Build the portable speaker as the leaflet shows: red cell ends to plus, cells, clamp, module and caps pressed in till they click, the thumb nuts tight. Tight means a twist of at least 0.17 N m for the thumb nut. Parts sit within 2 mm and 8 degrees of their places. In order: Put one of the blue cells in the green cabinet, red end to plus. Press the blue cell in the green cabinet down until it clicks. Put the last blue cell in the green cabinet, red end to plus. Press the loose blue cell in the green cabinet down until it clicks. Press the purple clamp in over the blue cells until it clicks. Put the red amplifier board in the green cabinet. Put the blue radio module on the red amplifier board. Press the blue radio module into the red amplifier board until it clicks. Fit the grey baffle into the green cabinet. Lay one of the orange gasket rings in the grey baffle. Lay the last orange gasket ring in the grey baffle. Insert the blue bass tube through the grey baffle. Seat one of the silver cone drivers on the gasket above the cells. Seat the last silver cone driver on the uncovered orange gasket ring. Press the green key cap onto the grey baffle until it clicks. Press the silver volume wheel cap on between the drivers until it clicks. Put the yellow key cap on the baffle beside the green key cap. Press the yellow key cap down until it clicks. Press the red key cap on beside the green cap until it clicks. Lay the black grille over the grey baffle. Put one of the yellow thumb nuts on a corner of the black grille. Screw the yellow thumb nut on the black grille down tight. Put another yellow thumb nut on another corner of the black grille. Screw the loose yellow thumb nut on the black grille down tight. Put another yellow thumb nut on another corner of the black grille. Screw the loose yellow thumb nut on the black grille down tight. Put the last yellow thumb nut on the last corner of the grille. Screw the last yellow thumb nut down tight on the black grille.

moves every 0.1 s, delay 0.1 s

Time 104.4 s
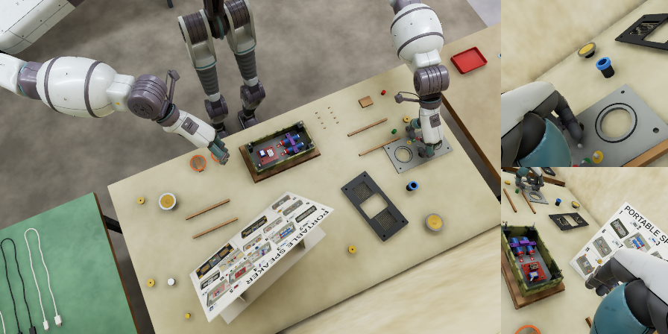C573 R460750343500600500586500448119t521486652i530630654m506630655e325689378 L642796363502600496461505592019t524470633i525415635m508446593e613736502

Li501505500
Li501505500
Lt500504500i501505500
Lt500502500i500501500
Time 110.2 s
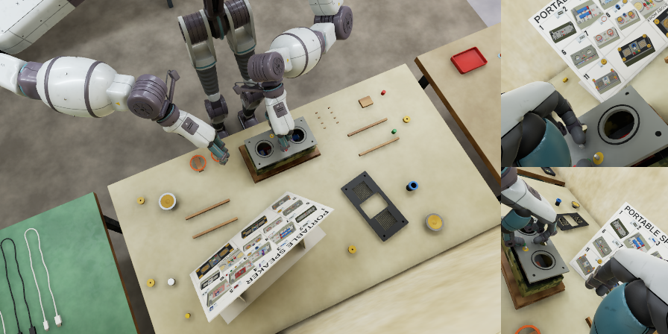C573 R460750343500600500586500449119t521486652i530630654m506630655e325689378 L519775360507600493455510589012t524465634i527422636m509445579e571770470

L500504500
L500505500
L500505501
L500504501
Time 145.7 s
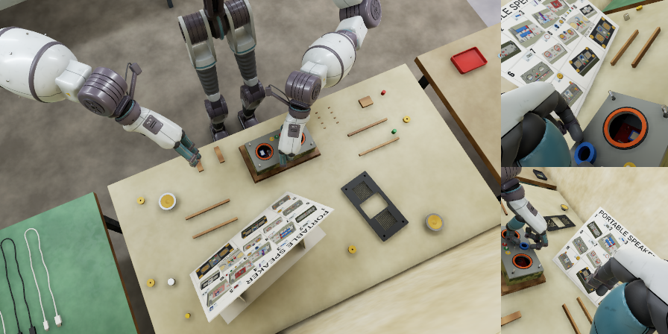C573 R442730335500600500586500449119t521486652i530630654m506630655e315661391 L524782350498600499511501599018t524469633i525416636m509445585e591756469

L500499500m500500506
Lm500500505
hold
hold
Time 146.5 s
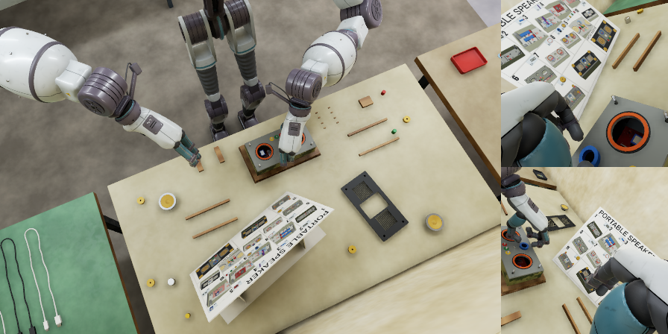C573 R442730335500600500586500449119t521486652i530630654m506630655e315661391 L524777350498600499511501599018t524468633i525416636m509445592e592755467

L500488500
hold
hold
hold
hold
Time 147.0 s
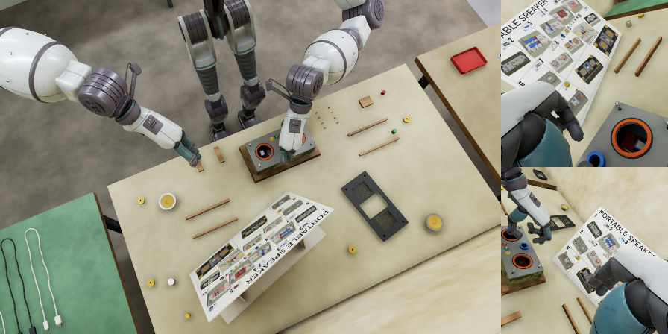C573 R442730335500600500586500449119t521486652i530630654m506630655e315661391 L524774350498600499511501599018t524468633i525416636m509445592e593754466

Lt500503504i499495506
Lt500514515i497482516
Lt501527519i496466517
Lt501535514i498467510
Lt499531504i500476501
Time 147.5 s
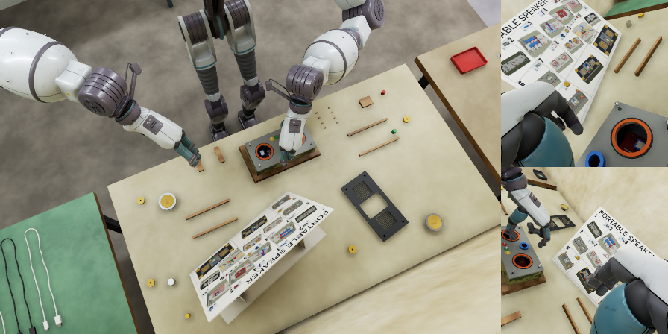C573 R442730335500600500586500449119t521486652i530630654m506630655e315661391 L524774350498600499511501599053t525489651i521387654m509445592e593754466

Lt497518498
Lt497508498i500496499
hold
hold
L500495500
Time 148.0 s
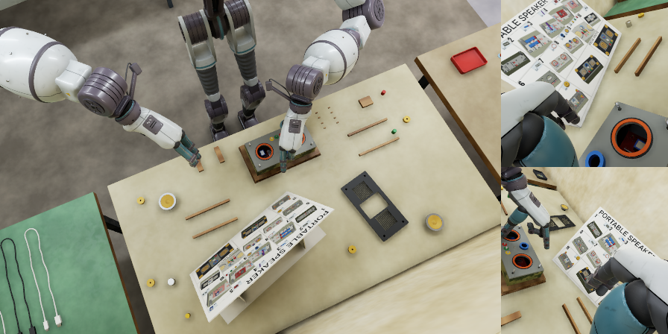C573 R442730335500600500586500449119t521486652i530630654m506630655e315661391 L524774350498600499511501599086t522514652i522370653m509445592e593754466

L500489500
L500483499
L500480500
L500482500
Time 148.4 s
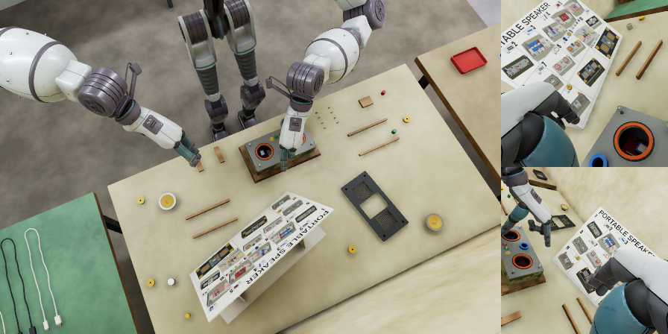C573 R442730335500600500586500449119t521486652i530630654m506630655e315661391 L524770350498600499511501599086t522514652i522370653m509445592e594753464

L500487500
L500494500
hold
hold
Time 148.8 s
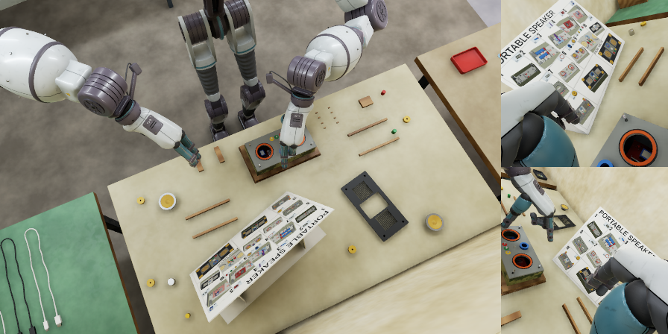C573 R442730335500600500586500449119t521486652i530630654m506630655e315661391 L524764350498600499511501599086t522514652i522370653m509445592e594752462

Lt500498501i500502501
Lt500495501i500505501
Lt500492502i500508502
Lt499490501i499508501
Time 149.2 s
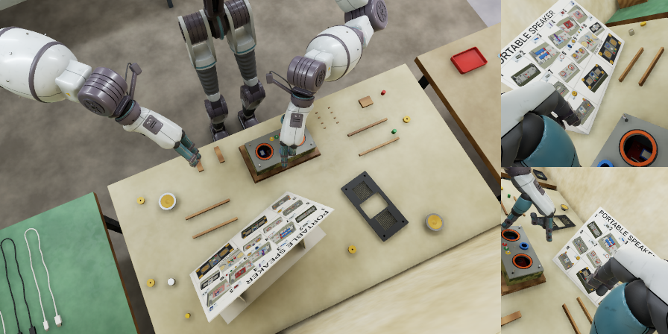C573 R442730335500600500586500449119t521486652i530630654m506630655e315661391 L524764350498600499511501599080t522511652i522377655m509445592e594752461

Lt499489500i499506499
Lt500491500i500504498
hold
Lt500498499i500504499
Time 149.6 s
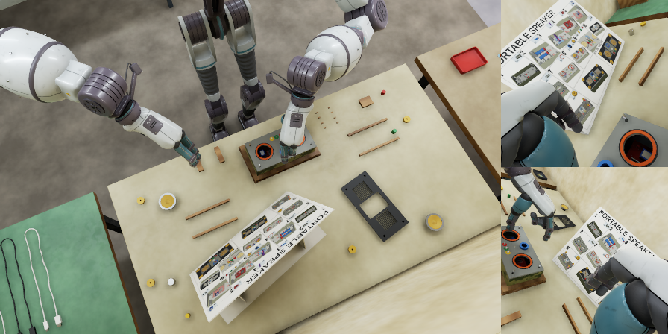C573 R442730335500600500586500449119t521486652i530630654m506630655e315661391 L524764350498600499511501599061t522498654i521388655m509445592e594752461

Lt500495500i500504500
Lt500492500i500505500
Lt500491500i500505500
Lt500498500i500505500
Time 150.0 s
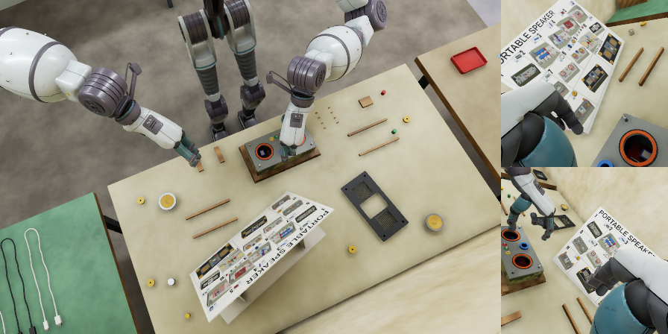C573 R442730335500600500586500449119t521486652i530630654m506630655e315661391 L524764350498600499511501599052t522492654i522393655m509445592e594752461

Lt500498500
Li500503500
Lt500490500i501510500m500500498
Lt499500500i500499500m500500501
Lt500501500i500497500
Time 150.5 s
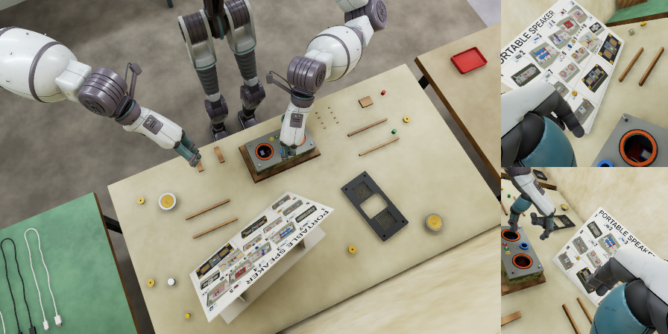C573 R442730335500600500586500449119t521486652i530630654m506630655e315661391 L524764350498600499511501599041t522484654i522402655m509445591e594752462

hold
hold
hold
L510501495500498500500
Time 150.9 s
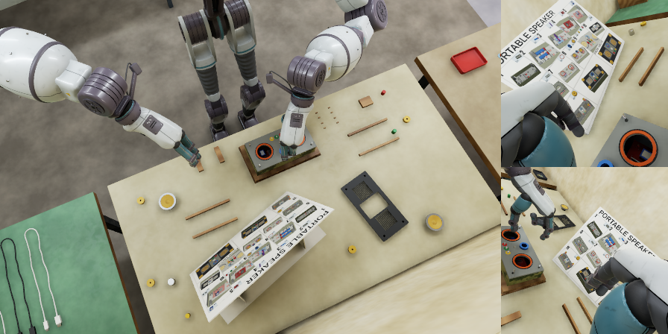C573 R442730335500600500586500449119t521486652i530630654m506630655e315661391 L524764350498600499511501599046t522487654i522397655m509445593e594752462

L522503489500497500500
L534504483500495500500
L542505479500493500500
L547506477500492500500
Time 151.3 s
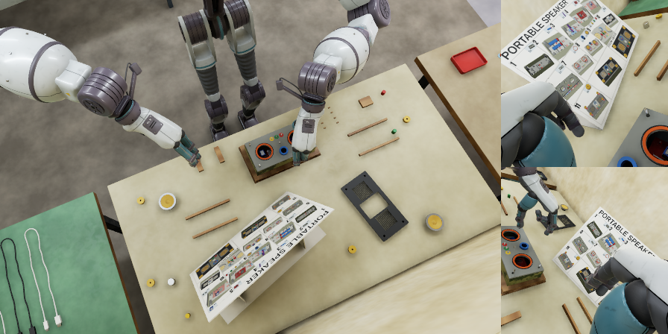C573 R442730335500600500586500449119t521486652i530630654m506630655e315661391 L538766344498600499504501600046t522487654i522397655m509445593e597750463

L548506476499492500500
L548506476499491500500
L548506476499490499500e507492498
L548506476499490499500
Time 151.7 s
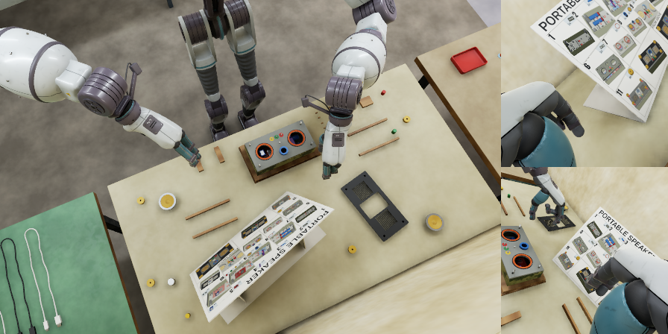C573 R442730335500600500586500449119t521486652i530630654m506630655e315661391 L556768335498600499492501600046t522487654i522397655m509445593e600747463

L548506476499490499500
L548507476499490499500
L548506476499490499500
L548506476499489499500
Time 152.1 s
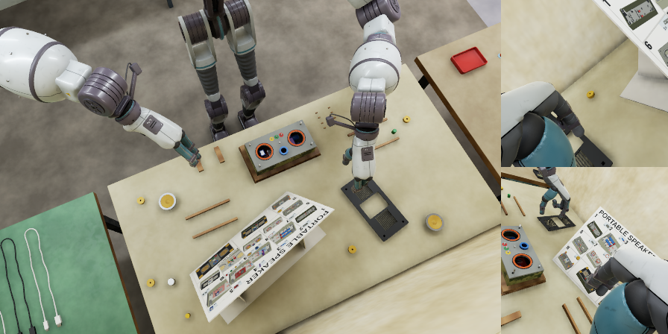C573 R442730335500600500586500449119t521486652i530630654m506630655e315661391 L580771324498600498476501597046t522487654i522397655m509445593e602744459

L548506476499489499500
L547507476500490499500
L547505475499490498500
L547505475499490498500
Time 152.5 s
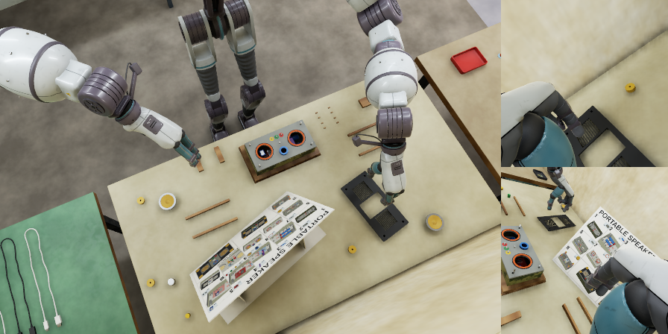C573 R442730335500600500586500449119t521486652i530630654m506630655e315661391 L601774314499600498461502592046t522487654i522397655m509445593e601741452

L547506476499490498500e499490479
L547506475499490499500e498488477
L548506475499490499500
L548506475499491498500
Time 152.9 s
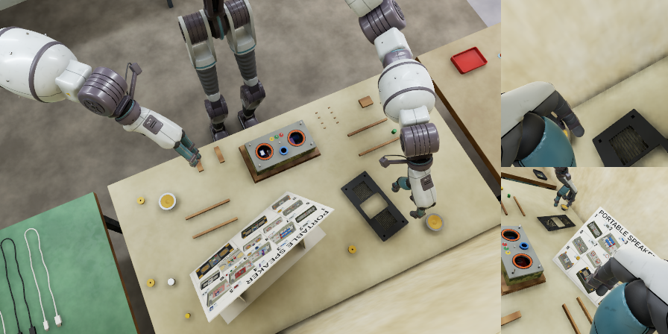C573 R442730335500600500586500449119t521486652i530630654m506630655e315661391 L623776304500600498448502585046t522487654i522397655m509445593e600736442

L546507476499492498500
L542505478499493498500
L535504482499494498500
L526503486499496498500
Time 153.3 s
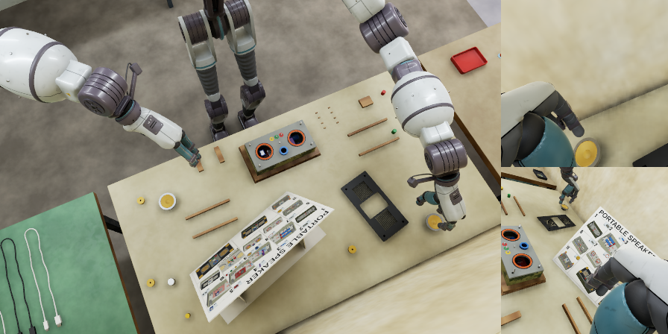C573 R442730335500600500586500449119t521486652i530630654m506630655e315661391 L640778296501600498440502580046t522488654i522397655m509445593e599731432

L518502491500497499500
L509500495
L502500498
hold
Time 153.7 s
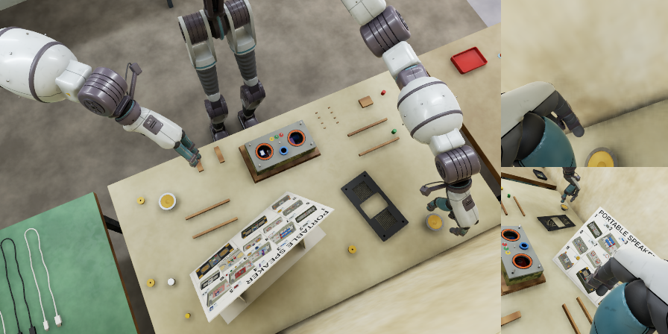C573 R442730335500600500586500449119t521486652i530630654m506630655e315661391 L646779293501600498437502578046t522488654i522397655m509445593e597726425

L500500500499500499500
hold
L500502500
L500508499
